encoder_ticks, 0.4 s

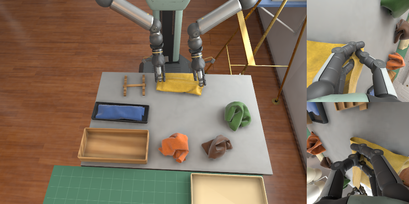R joints 111 16 -123 112 -53 -29 -1, 595 -34 825, 60 11 -79, -79 0 -61, 0, tips 0 2 142, 23 -7 143, 0 14 150, -23 -8 143. L joints 107 29 -121 111 -70 -33 -6, 621 199 826, 60 21 -77, 79 -1 61, 0, tips 0 2 144, 23 6 143, 0 -11 150, -23 6 144. Torso joints 608. Base. Camera 1423 2 1870, -54 -6 -84, -5 100 -4
3308,2235,653,3325,1444,1720,2041,0,0,2,142,23,-7,143,0,14,150,-23,-8,143,3268,2379,677,3309,1246,1673,1981,0,0,2,144,23,6,143,0,-11,150,-23,6,144,608,0,0,2048

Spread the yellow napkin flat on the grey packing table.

3298,2220,644,3352,1428,1663,2077,0,0,12,136,23,-7,142,0,-5,143,-23,-8,142,3259,2397,665,3350,1260,1618,2002,0,0,-12,136,23,5,143,0,7,142,-23,8,143,608,0,0,2048
